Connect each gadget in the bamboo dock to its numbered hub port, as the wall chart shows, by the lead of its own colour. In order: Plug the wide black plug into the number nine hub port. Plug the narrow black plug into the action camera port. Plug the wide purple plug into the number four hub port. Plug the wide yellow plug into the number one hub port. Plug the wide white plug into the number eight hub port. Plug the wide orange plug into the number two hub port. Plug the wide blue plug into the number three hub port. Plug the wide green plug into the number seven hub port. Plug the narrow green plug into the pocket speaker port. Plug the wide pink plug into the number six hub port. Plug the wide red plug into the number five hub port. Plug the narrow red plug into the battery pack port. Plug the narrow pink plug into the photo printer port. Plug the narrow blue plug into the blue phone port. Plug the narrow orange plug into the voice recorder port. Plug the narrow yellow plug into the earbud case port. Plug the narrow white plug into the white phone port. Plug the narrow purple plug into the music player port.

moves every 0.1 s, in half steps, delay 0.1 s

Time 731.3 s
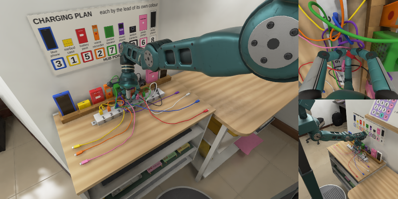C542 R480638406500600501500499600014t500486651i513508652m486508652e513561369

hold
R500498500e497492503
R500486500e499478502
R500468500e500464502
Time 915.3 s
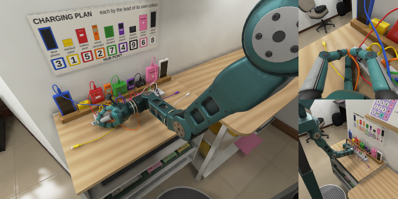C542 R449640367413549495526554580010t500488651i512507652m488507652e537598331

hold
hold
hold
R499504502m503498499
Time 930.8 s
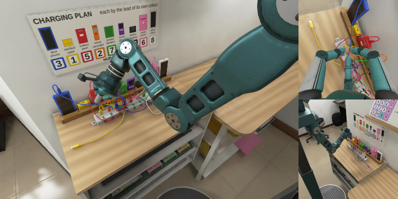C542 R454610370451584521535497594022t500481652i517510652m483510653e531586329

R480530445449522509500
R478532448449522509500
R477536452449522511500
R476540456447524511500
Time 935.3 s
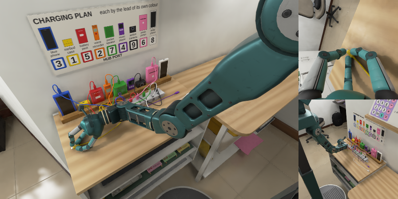C542 R431645340434568468561574529012t500486652i513507652m487507652e525589327

Rt500504498i492496496m508495496
hold
hold
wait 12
R500482500502498501500
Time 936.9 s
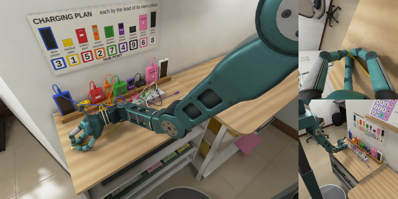C542 R431645340434568468561573529008t500490649i512507651m488507652e525589327

R503462503507498504500
R514444513515496511500
R529438526527492516500
R546446544539490523500
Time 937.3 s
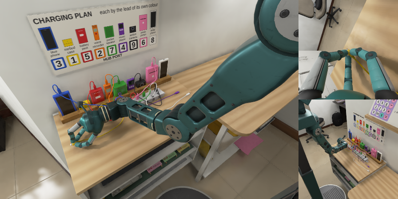C542 R432638342432567471558574535008t500490649i512507651m488507652e530591325

R559462559544488528500
R562484565547488529500
R556504564544490528500
R542522553537492524500
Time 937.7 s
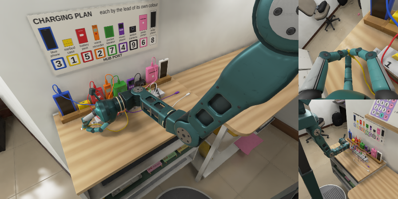C542 R445630355420559488538566565008t500490649i512507651m488507652e539593324

R529532542530492519500
R515536527520494513500
R504530517512498507500
R499522511
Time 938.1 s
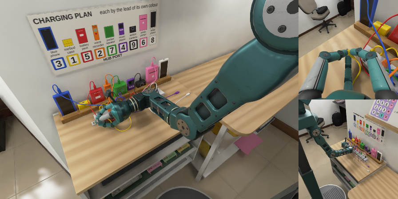C542 R450635363413549494527557578008t500490649i512507651m488507652e538592329

R496514507
R495508505
R497504503
hold
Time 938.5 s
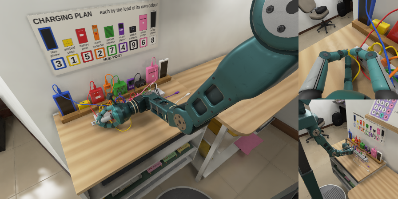C542 R450638365413549495526555579008t500490649i512507651m488507652e536590332

hold
hold
R500500500
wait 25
R499502502
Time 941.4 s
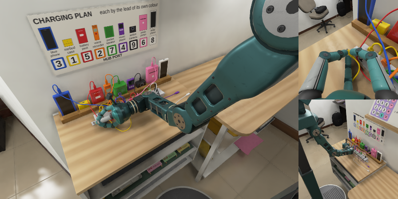C542 R450639365413549495527555579008t500490649i512507651m488507652e536590332

R497504505
R497504505
R497506505
R497504505
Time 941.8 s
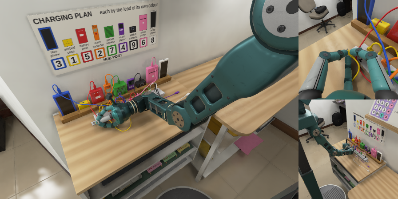C542 R449639366413549495526555579008t500490649i512507651m488507652e535590333

R497504505
hold
hold
hold
R497504505i494496497m506496497
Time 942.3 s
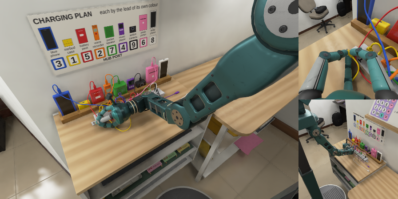C542 R449640366413549495526555579008t500490649i512507651m488507652e534589335

R497506505t500499501i495497498m505497498
Rt500498501i496498498m504498498
R495506505i497498499m503498499
Rt500498501
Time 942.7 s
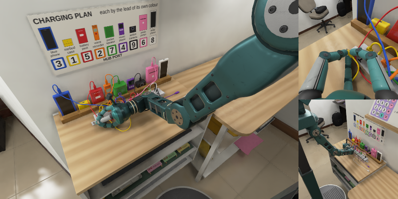C542 R449640366413549495526555579009t500490650i512507651m488507652e534589335

Ri497499499m503498499
hold
Rt500499501m503498499
Ri498499500
hold
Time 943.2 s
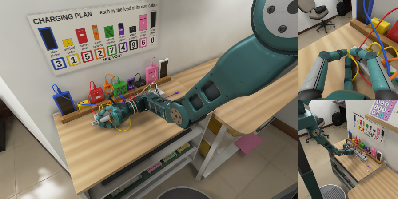C542 R449640367413549495526555579011t500488651i512507651m487507652e534589336

hold
R499504502
R499504502i497498499
hold
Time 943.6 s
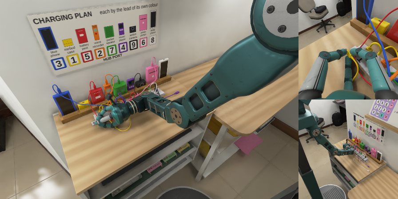C542 R449641367413549495526555579011t500487652i512507652m487507652e534588336

R497504503
hold
hold
hold
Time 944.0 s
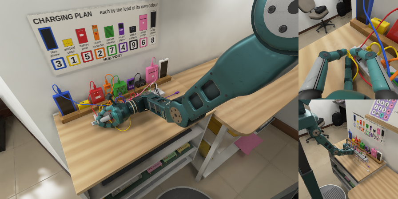C542 R448641367413549495526555579011t500487652i512507652m487507652e533588336

hold
hold
hold
hold
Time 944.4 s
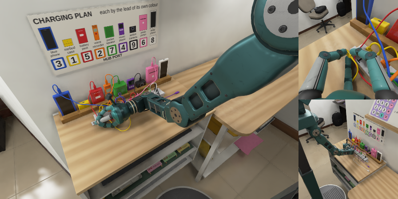C542 R448641367413549495526555579011t500487652i512507652m487507653e533588336

hold
hold
hold
Rt500504498i494496497m508496496
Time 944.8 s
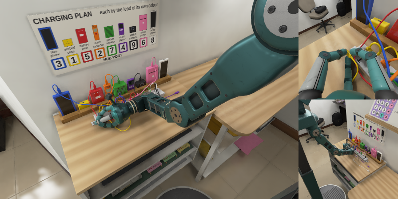C542 R448641367413549495526555579011t500487652i512507652m487507653e533588336

Rt500511494i485491491m516491490
Rt500517490i476486483m525486483
Rt500516490i473485480m527484480
hold
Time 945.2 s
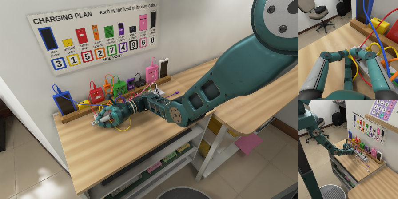C542 R448641367413549495526555579005t500494648i511506652m488507652e533588336

Rt500512493i474485481
R499504502
R500502500
R501498498
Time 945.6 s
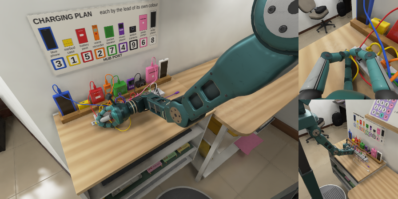C542 R448641367413549495526555579004t500496647i511506652m489507651e533588336

R503496497
R505492495
R504492493
R504494493
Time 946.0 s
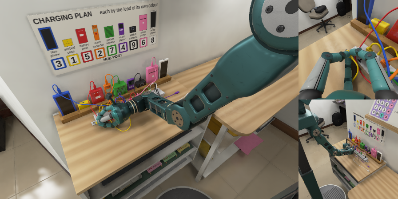C542 R449639366413549495527555579003t500496647i511506652m489507651e535589334

R501496498
hold
hold
hold
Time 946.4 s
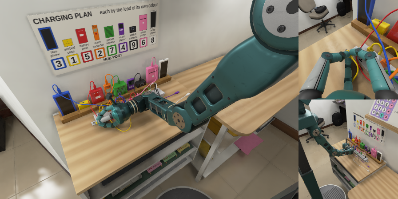C542 R449639366413549495527555579003t500496647i511506652m489507651e536590333

hold
R503484495506494499500
R504466493511490495500
R503452495518486491500
R500444498526484487500
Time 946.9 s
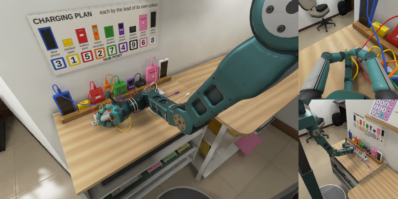C542 R450634365415552494524550584003t500496647i511506652m489507651e537591330

R495442503535482483500
R490444511543482481500
R486450516546484480500
R482458517546486478500
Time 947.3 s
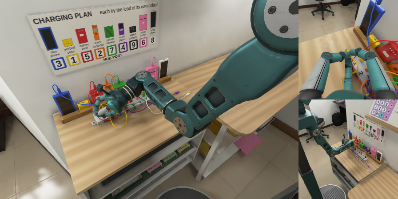C542 R449623366422562498518526595003t500496647i511506652m489507651e536591330

R478464518546486478500
R476470520546484478500
R475476523544484476500
R471482524543484475500
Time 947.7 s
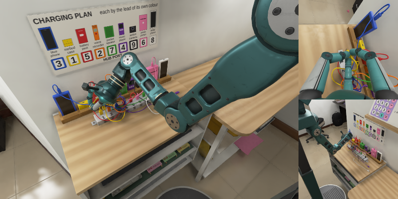C542 R445616370432572514508489599003t500496647i511506652m489507651e528588332

R468488527543482473500
R464490530542482471500
R461494533540482469500
R459500535537482468500
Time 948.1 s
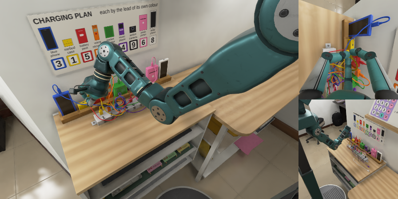C542 R439613377445578530490458590003t500496647i511506652m489507651e517582335

R461504535533482467500
R463506534529484470500
R467510531523488476500
R474512527518490481500
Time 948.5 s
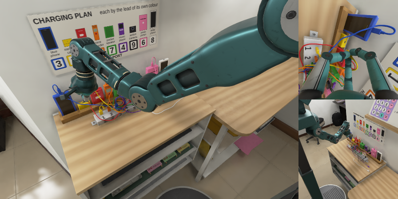C542 R430614385459580543466442574003t500496647i511506652m489507651e502572338

R482510519512494489500
R489506513507496494500
R493502506
hold
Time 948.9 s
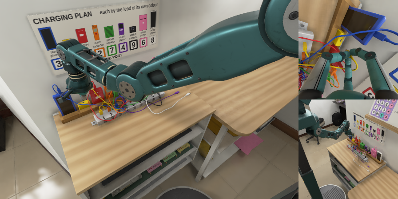C542 R426616390464580549456439566003t500496647i511506652m489507651e496564339

hold
hold
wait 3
R500504500
R500516500e500518500
